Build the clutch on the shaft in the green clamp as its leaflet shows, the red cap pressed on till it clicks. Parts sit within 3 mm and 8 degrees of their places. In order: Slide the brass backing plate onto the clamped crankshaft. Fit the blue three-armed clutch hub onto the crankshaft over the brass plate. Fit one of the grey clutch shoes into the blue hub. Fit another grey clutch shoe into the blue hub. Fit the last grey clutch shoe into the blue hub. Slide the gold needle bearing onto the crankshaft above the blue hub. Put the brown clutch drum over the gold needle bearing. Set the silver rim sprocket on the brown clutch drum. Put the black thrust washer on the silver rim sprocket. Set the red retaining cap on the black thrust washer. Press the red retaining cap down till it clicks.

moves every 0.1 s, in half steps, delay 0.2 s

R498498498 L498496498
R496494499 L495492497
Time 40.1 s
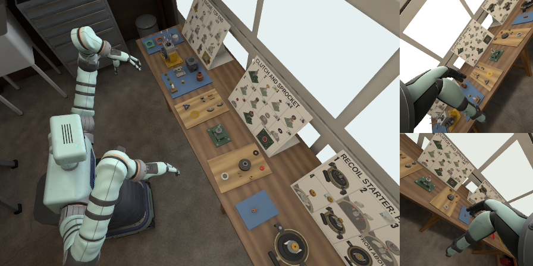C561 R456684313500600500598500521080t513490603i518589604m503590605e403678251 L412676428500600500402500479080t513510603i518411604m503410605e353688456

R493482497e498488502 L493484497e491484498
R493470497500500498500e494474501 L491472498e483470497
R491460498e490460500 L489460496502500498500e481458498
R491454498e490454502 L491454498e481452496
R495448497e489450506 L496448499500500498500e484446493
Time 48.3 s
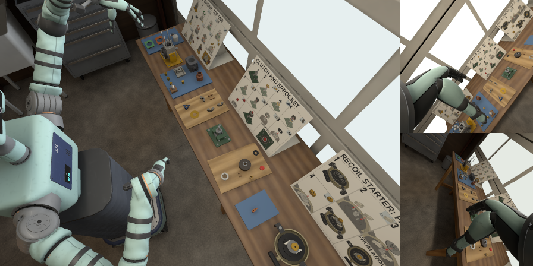C561 R457707320500600500521500598080t513490603i518589604m503590605e444687228 L436621421500600500404500473080t513510603i518411604m503410605e365625435

B557461519
B557460519
B557460519
B556460518
R496496499 B555461518
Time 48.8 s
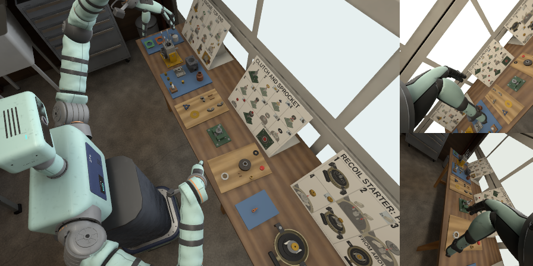C561 R493707316500600500513500599080t513490603i518589604m503590605e486687224 L465621415500600500406500466080t513510603i518411604m503410605e392625425

B552464517
B548466516
L493498504500500500500 B545468515
B540472514
B535476512
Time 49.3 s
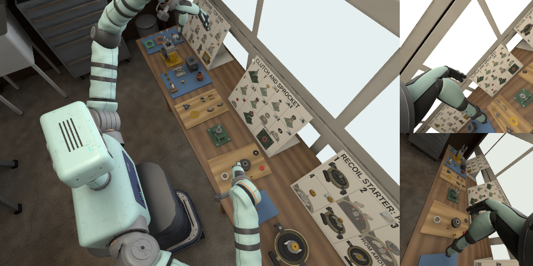C561 R526707314500600500507500600080t513490603i518589604m503590605e524687222 L492621411500600500408500460080t513510603i518411604m503410605e417625416

B529479510
B523483508
B517488505
L490496500 B510493503
hold
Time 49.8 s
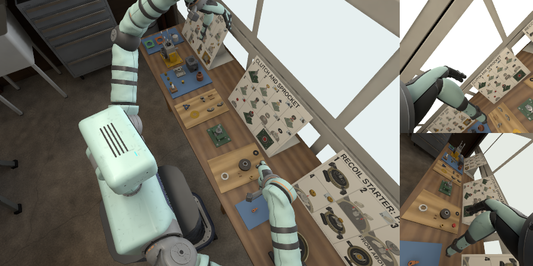C561 R546707314500600500503500600080t513490603i518589604m503590605e545686222 L508621410500600500410500456080t513510603i518411604m503410605e431625413

hold
hold
hold
hold
hold
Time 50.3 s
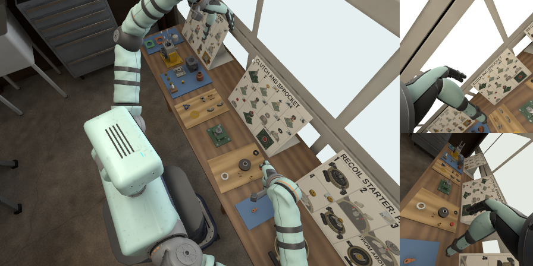C561 R546707314500600500503500600080t513490603i518589604m503590605e546687222 L507621410500600500410500456080t513510603i518411604m503410605e432625412

R502498498500502500500
hold
hold
hold
hold
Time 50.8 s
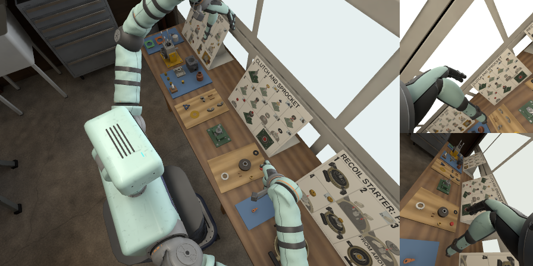C561 R547707314500600500503500600080t513490603i518589604m503590605e546686222 L508621410500600500410500456080t513510603i518411604m503410605e432625412

Li499500500m500507500
Li497500500m500525495
Li496500500m501545478
Li496500500m502544461
Li498500500m500527464
